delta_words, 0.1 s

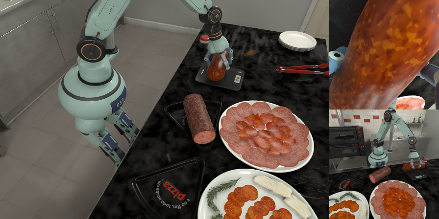R 270 654 926, 35 93 -11, 86 -36 -36, 72, tips 0 -60 146, 23 27 144, -23 27 144. Camera 733, -1 72 70, 100 1 0

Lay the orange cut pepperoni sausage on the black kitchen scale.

R left 1 up 3 tipaway 0 close 15t500541493i477473486m522473486
